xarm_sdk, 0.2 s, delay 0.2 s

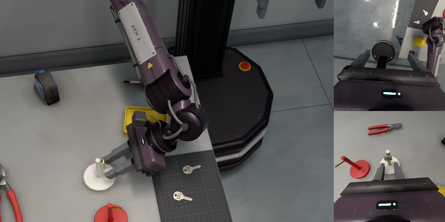R 584 -469 42, -3 -80 -60, -100 4 0, 26. L 504 -92 361, 0 0 -100, 0 -100 0, 110. Camera 1167 -551 1097, -54 19 -82, 26 96 4
right.set_servo_cartesian([584.4, -468.8, 42.4, 179.7, -53.1, -92.0])
right.set_gripper_position(204)
left.set_servo_cartesian([504.1, -92.2, 361.3, -179.9, 0.1, -0.1])
left.set_gripper_position(850)

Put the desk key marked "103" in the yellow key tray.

right.set_servo_cartesian([584.4, -469.3, 41.8, 179.7, -53.1, -91.9])
right.set_gripper_position(3)
left.set_servo_cartesian([504.3, -92.2, 361.1, -180.0, 0.0, 0.0])
